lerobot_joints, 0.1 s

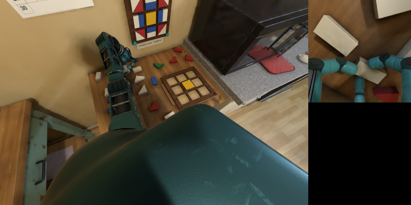R joints 25 59 53 -38 -97 -115, 582 -311 11, 1 0 -100, 17 99 0, 25, tips 0 -13 130, 21 12 136, -21 12 137. Torso joints 551. Base. Head -46 62. Camera 74 -46 567, 32 -33 -89, -72 -69 0
{"j1.pos": 25.3, "j2.pos": 58.7, "j3.pos": 52.7, "j4.pos": -38.2, "j5.pos": -96.7, "j6.pos": -115.3, "grip.pos": 17, "thumb_x.pos": 0.0, "thumb_y.pos": -13.1, "thumb_z.pos": 130.2, "index_x.pos": 21.4, "index_y.pos": 12.3, "index_z.pos": 136.4, "middle_x.pos": -21.3, "middle_y.pos": 12.3, "middle_z.pos": 136.7, "t1.pos": 551.3, "forward.pos": 0.0, "left.pos": 0.0, "turn_left.pos": 0.0, "pan.pos": -46.2, "tilt.pos": 62.4}

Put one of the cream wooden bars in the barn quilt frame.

{"j1.pos": 25.3, "j2.pos": 59.1, "j3.pos": 52.1, "j4.pos": -38.4, "j5.pos": -96.6, "j6.pos": -115.2, "grip.pos": 7, "thumb_x.pos": 0.0, "thumb_y.pos": -15.0, "thumb_z.pos": 130.8, "index_x.pos": 6.4, "index_y.pos": 4.3, "index_z.pos": 126.4, "middle_x.pos": -6.3, "middle_y.pos": 3.3, "middle_z.pos": 126.7, "t1.pos": 551.3, "forward.pos": 0.0, "left.pos": 0.0, "turn_left.pos": 0.0, "pan.pos": -46.2, "tilt.pos": 62.4}
